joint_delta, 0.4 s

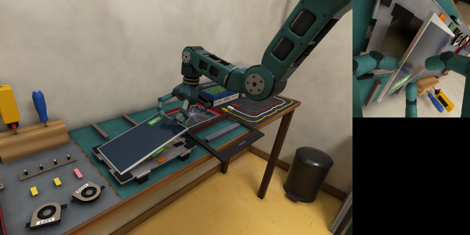R joints 2 16 85 1 -101 -91, 472 81 914, 1 65 -76, 1 76 65, 45, tips 0 -30 137, 27 15 137, -27 15 137. Torso joints 803. Base. Camera -26 534 1269, 64 -63 -45, -68 -73 6

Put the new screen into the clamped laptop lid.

R436506404376579556501t500499500i500500500m500500500 B500500500
